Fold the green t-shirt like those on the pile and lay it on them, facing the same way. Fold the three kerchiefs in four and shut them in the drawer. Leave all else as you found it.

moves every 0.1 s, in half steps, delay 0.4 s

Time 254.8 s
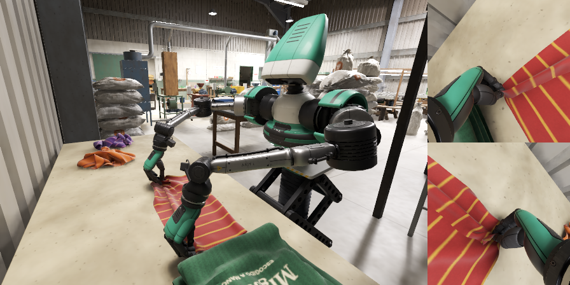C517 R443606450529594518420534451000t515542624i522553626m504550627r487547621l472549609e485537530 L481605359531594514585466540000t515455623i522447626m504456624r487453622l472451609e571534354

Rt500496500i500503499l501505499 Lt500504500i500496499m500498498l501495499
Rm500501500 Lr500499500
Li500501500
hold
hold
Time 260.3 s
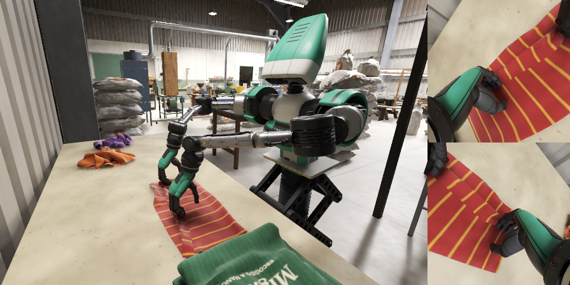C517 R458604452533593517418537456041t515519625i521574625m504574625r488575622l472577609e486534535 L477604404536593513587462532040t515481625i521426625m504425625r487425622l472423609e555531366

R500508500 L500506500
R502506501 L500506500
hold
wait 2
R500506500 L500506500
R500510500 L500510500
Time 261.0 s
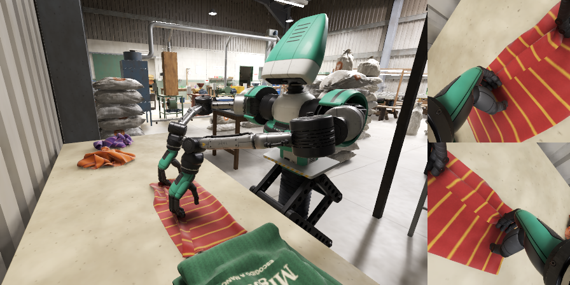C517 R458606451533593517418537456041t515519625i521574625m504574625r488575622l472577609e486535535 L477605404536593513587462532040t515481625i521426625m504425625r487425622l472423609e555532366

hold
hold
R500504500 L502504501
R500506500 L502506501
hold
Ri500502501 Li500498501
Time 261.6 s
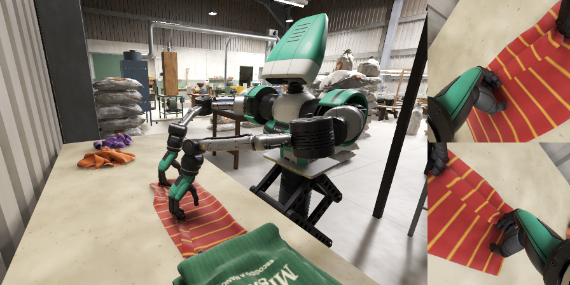C517 R458607451533593517418537456040t515519625i521574625m504574625r488575622l472577609e486535535 L476606404535593513587463532039t515481625i521427625m504426625r487425622l472423609e555533367

Rm500501501
Rm500502501 Li501497501m501499501
L502506501
R497504501i501503500 L498506499
R492504499 L494506498i500496500
R486504497 L489504494
R481502495i500504501 L485504490i500494500
R477502493m499503500 L483504487
R477502493i500504501 L482504487500500500500i500494501m499498500
R476502495 L482504487
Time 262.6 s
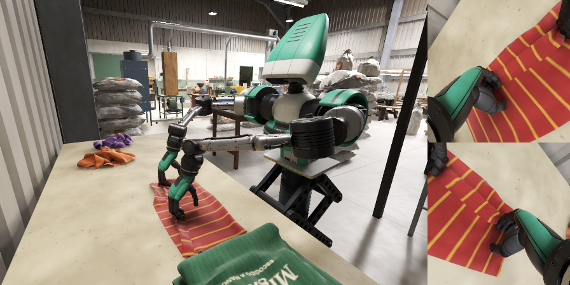C517 R457607451533593517418537456040t515519625i521573625m504573625r488575622l472577609e486536534 L476606403535593513587463532038t515481625i521428625m505427625r487425622l472423609e554533367

R474504495i500505500 L482504487m499498500
R474504495 L482504485
R476504495m500501500 L482504485
R476504495 L482506487i500495501
R474504496m501501501 L482506487
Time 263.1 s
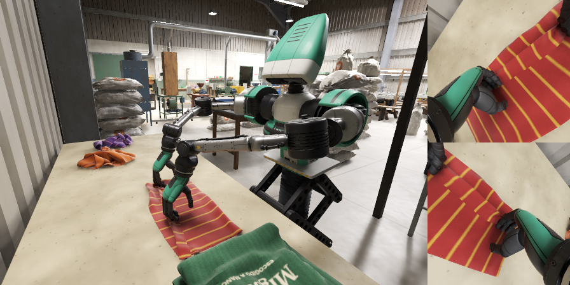C517 R451607450533593517418537456041t515519625i521573626m503575625r488575622l472577609e485536531 L471606401535593513587463532040t515481625i521426625m504426625r487425622l472423609e552534370

R473504498 L482504485
R474504496m500500501 L484506485
R475504497 L486506486i500494500m500499500
R478504500i499504501 L488506487
R483504500m500501500 L489506489i499494500
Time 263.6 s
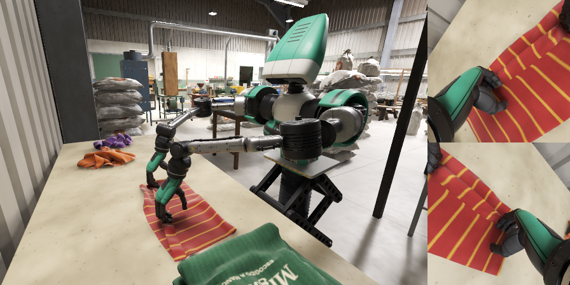C517 R445607448533593517418537456041t515519625i521574625m504575625r488575622l472577609e484537527 L466606398535593513587463532040t515481625i521426626m504425625r487425622l472423609e550536373

R485504501 L491506490
Lm501500501
hold
hold
Ri500503500 Lm500499500
